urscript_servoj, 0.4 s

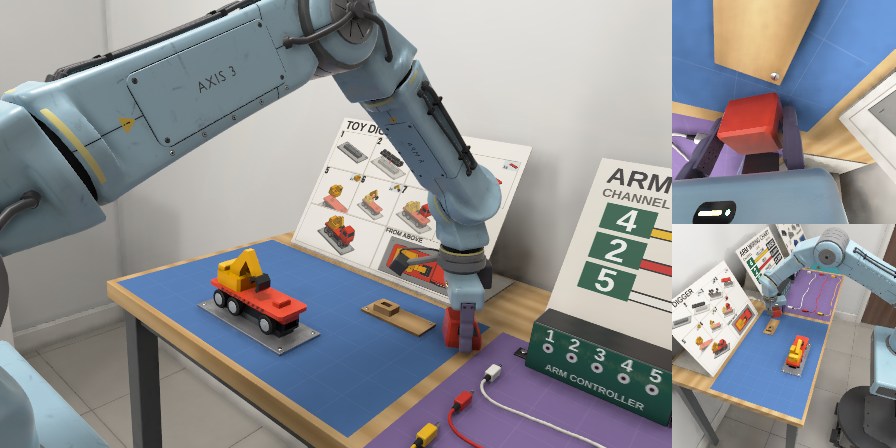R joints -1 60 -15 77 0 47 29, 686 -92 17, 6 -9 -99, 83 56 0, 64. Torso joints 505. Camera 27 -361 372, 75 59 -30, 64 -77 7
servoj([-0.0235, 1.0402, -0.2612, 1.3497, -0.0001, 0.8271, 0.4980])
rq_move(29)
set_torso([0.505])

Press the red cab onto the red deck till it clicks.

rq_move(213)
